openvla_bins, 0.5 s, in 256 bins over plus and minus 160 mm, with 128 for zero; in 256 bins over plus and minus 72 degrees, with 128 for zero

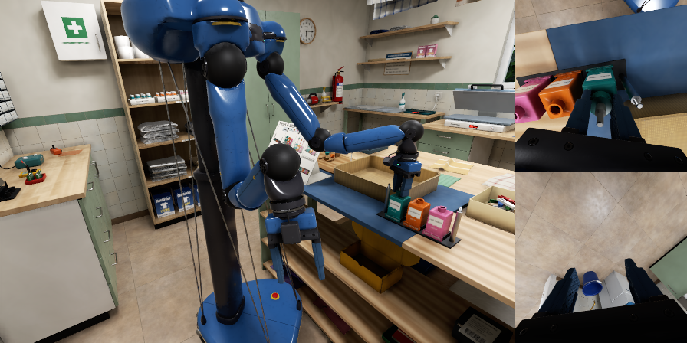R 85 202 500, 19 98 7, 97 -17 -20, 69. L 531 72 933, 5 93 37, -20 -35 92, 30. Base. Camera 555, -5 -93 -36

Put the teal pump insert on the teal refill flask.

128 128 128 128 128 128 186 129 128 130 134 223 166 0 128 128 128
